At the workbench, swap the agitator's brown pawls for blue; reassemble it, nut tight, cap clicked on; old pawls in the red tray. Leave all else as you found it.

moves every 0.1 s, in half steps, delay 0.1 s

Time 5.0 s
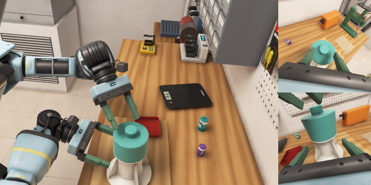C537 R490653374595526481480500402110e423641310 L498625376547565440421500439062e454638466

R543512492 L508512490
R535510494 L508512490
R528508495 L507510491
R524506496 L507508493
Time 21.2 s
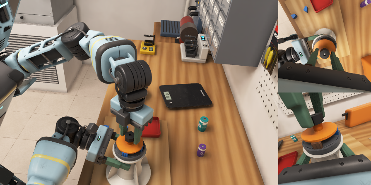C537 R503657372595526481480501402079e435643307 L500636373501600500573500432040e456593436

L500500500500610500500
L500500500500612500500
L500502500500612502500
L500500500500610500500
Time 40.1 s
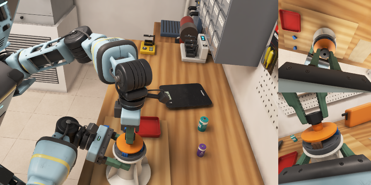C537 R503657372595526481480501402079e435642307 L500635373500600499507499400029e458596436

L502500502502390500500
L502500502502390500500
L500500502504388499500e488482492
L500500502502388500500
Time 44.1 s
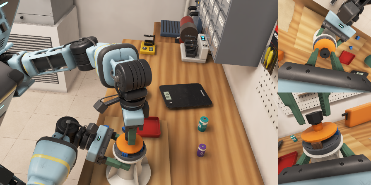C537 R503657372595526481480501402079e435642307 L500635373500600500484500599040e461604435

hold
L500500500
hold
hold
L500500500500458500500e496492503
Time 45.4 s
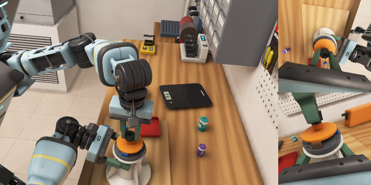C537 R503657372595526481480501402079e435642307 L500635373500600500400500505029e460600436

L500500500502390498500
L500500500502390498500
L500500500502388498500
L502500500502388498500
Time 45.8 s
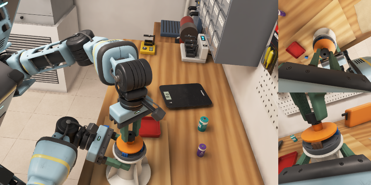C537 R503657372595526481480501402079e435642307 L500635373500600500429500430029e459598436

L502500502502390498500e492482499
L500500502502390498500
L500500502502388498500
L502500502502388500500
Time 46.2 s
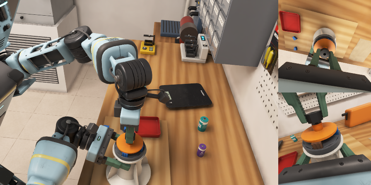C537 R503657372595526481480501402079e435642307 L500635373500600499504499400029e457595436

L502500502502390500500
L500500502502390500500
L500500502502390500500
L500500502502402500500
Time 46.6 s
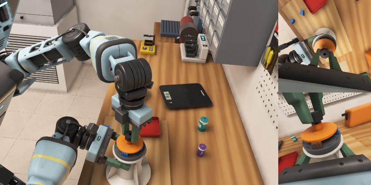C537 R503657372595526481480501402079e435642307 L500635373500600499577499436029e456593436

L500500502502422500500
L500496502500454500500
L500492502500484500500
hold
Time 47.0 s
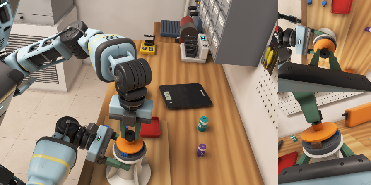C537 R503657372595526481480501402079e435642307 L500635373500600500599500489029e455591435

L500496500
hold
hold
L502478502
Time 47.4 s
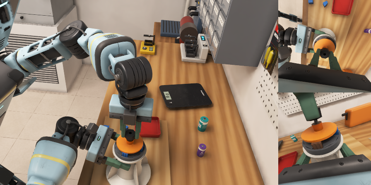C537 R503657372595526481480501402079e435642307 L500634373500600500599500490029e455591435

L508460509500504500500
L527478530500508500500
L546516553500512500500e508510523
L554548564500514500500
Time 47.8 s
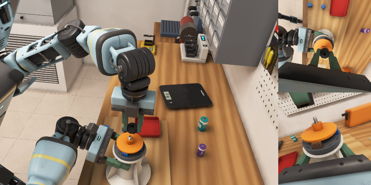C537 R503657372595526481480501402079e435642307 L502629376501600500599500486029e455590434

L551566560500518500500
L548578553500520500500
L543582549500518500500
L541586548500518500500
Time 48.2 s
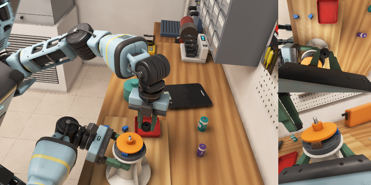C537 R503657372595526481480501402079e435642307 L514642389500600500597500474029e459597442

L538588544500518498500
L533590539500518498500
L528590534500516500500
L520580523500512500500
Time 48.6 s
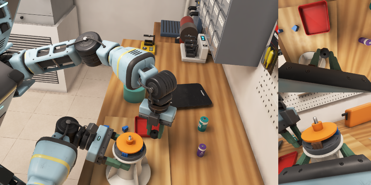C537 R503657372595526481480501402079e435642307 L522661399501600500592499461029e463607448

L510564512500508500500
L503546506
L500532502500502500515
L500516500
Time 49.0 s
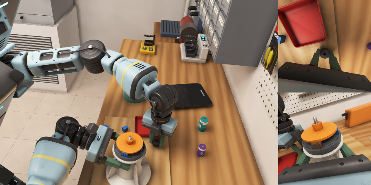C537 R503657372595526481480501402079e435642307 L525676403500600500589500455029e464615450

hold
hold
hold
hold
L500478500498502498500
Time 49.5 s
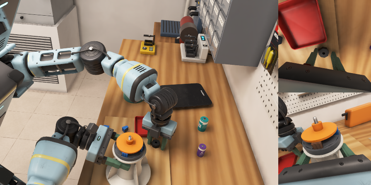C537 R503657372595526481480501402079e435642307 L525678403500600500589500454044e465616450

L498452498496510499500
L491430495488534492500
L480422491483562485500
L470422489480576479500e480460570
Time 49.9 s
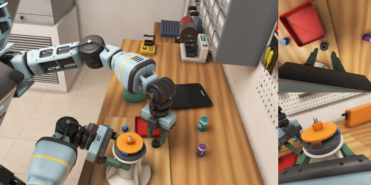C537 R503657372595526481480501402079e435642307 L524667402504600493579493439044e463612453

L465428484480578477500
L464434482483578472500
L462442482484578468500
L460444483486576464500
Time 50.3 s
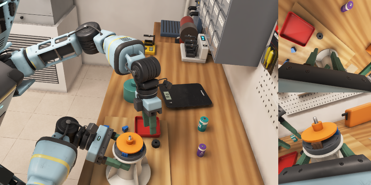C537 R503657372595526481480501402079e435642307 L516651398515596475528472408044e459605469

L460444483489574459500
L460446479490574455500
L457446475492572453500e477500545
L455448473493568450500
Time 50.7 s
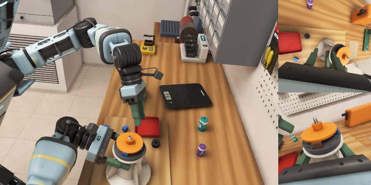C537 R503657372595526481480501402079e435642307 L507639394525586456465466413044e454606481

L452448468497566448500
L456460455499562445500
L462476444499554447500
L483502448498534464500
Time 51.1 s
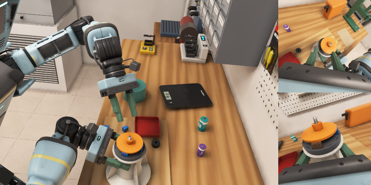C537 R503657372595526481480501402079e435642307 L497629385533574441419490442044e450606487

L504520463499516484500
L507518483499506494500
L503506495500502498500
hold
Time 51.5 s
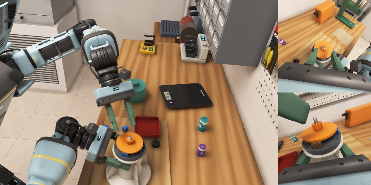C537 R503657372595526481480501402079e435642307 L497632379535569436412501453044e453608485

hold
L508512488e505498491
L515522479e511500480
L514524477e511504482
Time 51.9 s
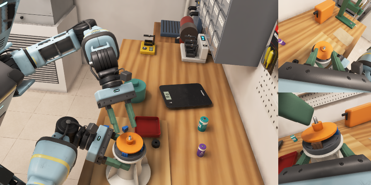C537 R503657372595526481480501402079e435642307 L498633377535569437412501453044e453608484

L511520482
L509518484
L506516487
L503508493
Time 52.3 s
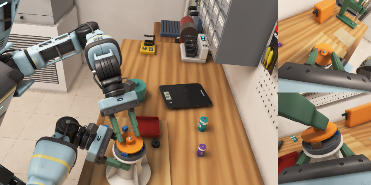C537 R503657372595526481480501402079e435642307 L500638373535569437412501453044e455609480

L502502498
hold
L500500500500500500460
L500500502500500500460
L500500502500500500460
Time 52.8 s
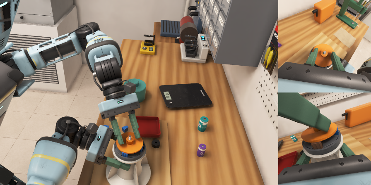C537 R503657372595526481480501402079e435642307 L500638373535569437412501453043e456610479

L500500500500500500472
hold
hold
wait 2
L500478500
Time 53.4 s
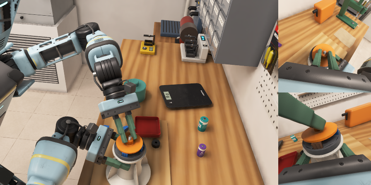C537 R503657372595526481480501402079e435642307 L500638373535569437412501452021e456610480

L502452502
L512434508500494500500
L528432520500488500500
L554458541500480500500e491482506
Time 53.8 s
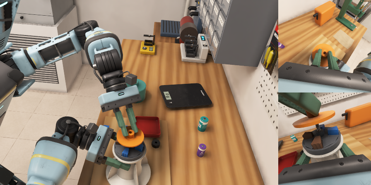C537 R503657372595526481480501402079e435642307 L501630373536569437413501451021e455606479

L573496558500474500500e491496516
L580526565500472500500e495508517
L578540566500470498500
L576550562500468498500
